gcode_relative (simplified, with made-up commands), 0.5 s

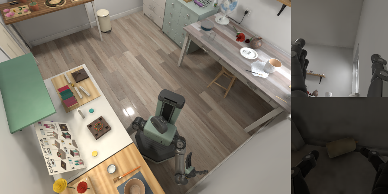R 740 -568 142, 88 -32 -35, -31 -95 8, 83, tips 0 -51 145, 23 102 129, 0 50 146, -23 102 129. L 293 356 906, -46 7 89, 40 91 14, 126, tips 0 76 145, 23 -74 147, 0 -74 147, -23 -74 147. Base. Camera 657 79 2105, -49 -21 -84, -44 90 3

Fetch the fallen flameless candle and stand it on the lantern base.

T1 G91 G1 X7.0 Y-7.8 Z-5.2 A-2.7 B-1.5 C5.2 S84.3
